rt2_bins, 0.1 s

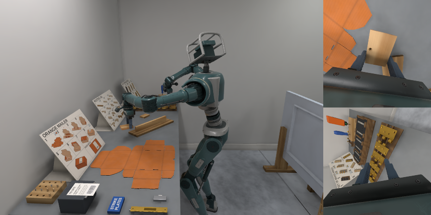R 476 -363 212, 36 -61 -70, -66 37 -66, 40. L 500 305 122, 0 1 -100, 74 -68 0, 57. Base. Camera -249 1439 656, 38 -88 -29, -92 -39 -3

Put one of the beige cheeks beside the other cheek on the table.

0 128 128 128 128 128 128 162 128 128 128 128 128 128 146 127 125 129
